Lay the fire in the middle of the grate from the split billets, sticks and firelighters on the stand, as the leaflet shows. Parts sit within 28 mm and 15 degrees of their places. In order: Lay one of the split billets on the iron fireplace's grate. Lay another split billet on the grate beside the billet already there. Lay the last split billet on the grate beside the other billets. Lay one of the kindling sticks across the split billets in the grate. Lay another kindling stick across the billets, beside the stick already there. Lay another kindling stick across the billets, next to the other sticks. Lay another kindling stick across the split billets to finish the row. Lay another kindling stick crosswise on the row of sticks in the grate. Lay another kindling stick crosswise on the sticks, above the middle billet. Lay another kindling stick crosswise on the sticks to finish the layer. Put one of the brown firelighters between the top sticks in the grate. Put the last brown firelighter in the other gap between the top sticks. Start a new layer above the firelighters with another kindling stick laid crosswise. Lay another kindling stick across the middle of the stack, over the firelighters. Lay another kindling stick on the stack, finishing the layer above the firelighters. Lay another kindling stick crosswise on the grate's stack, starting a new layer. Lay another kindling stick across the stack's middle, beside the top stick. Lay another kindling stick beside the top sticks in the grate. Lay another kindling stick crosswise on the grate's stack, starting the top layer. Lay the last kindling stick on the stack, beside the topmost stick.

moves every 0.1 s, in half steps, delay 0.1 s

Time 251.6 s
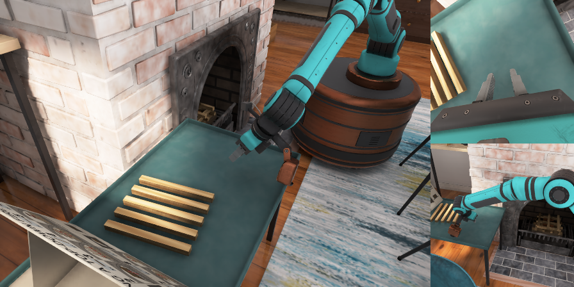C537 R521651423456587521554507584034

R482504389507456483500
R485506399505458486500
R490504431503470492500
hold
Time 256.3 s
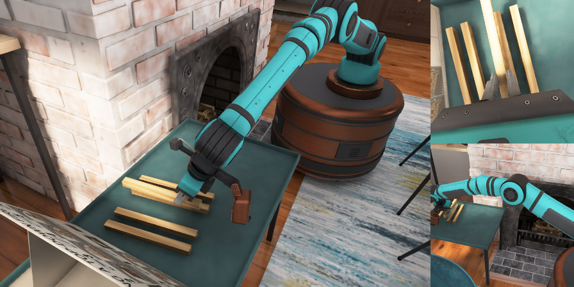C537 R482651390460590516538500593019

R479496630504526500500
R482504620502524502500
R488506591502518502500
R493504555
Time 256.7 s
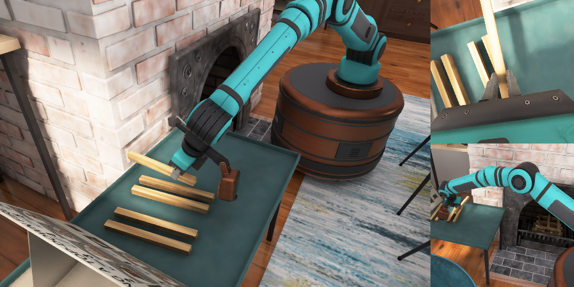C537 R478650411463590523551499586019

R498502524
R501502508500502500500
hold
hold
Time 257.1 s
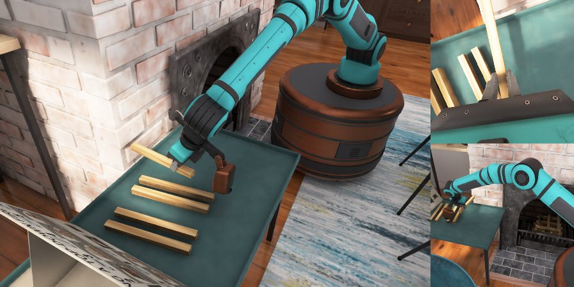C537 R478651416464590525553498585019

hold
B501506500
B503516500
R502496502 B506528500
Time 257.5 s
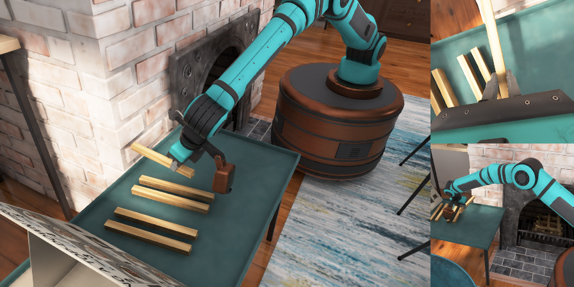C537 R479651417464590525554498584019

B508538500
B510548499
B514557497
B514561499
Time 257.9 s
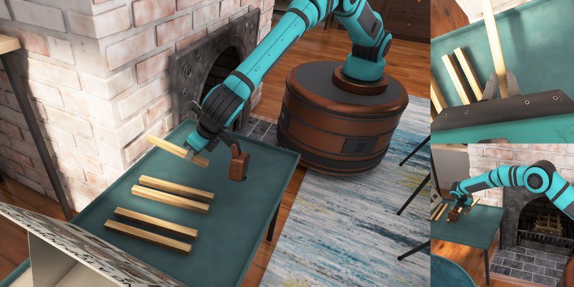C537 R492650429464590524554499584019

B513564499
B511564499
B511563499
B511559499
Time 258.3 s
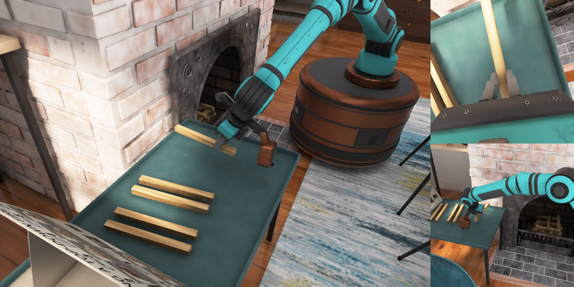C537 R514651446464590525554499584019

B511554499
B508546499
B506537500
B505527500
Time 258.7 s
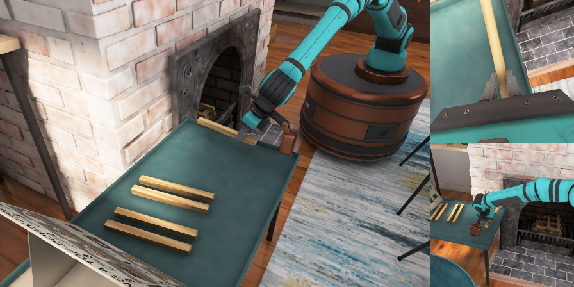C537 R531652461464590525554499584019

B503516500
hold
hold
hold
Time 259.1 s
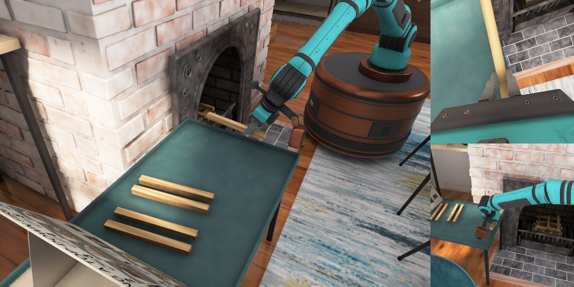C537 R536651464464590525554499584019

hold
R497498534500506502500
R490500567500512502500
R483502606500520502500
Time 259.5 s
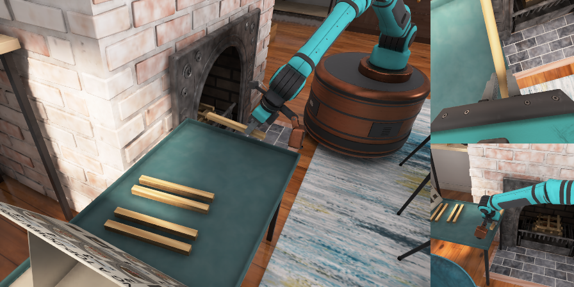C537 R535651467464590525556499583019

R481506624500524504500
R480510636500526504500
R478514640503528506500
R476518641503528506500
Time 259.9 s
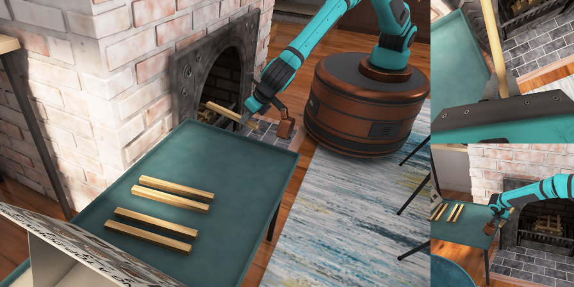C537 R531652487466589530566500575019

R476522639503528506500
R474530639503528506500
R474534637503530508500
R472540635505530510500
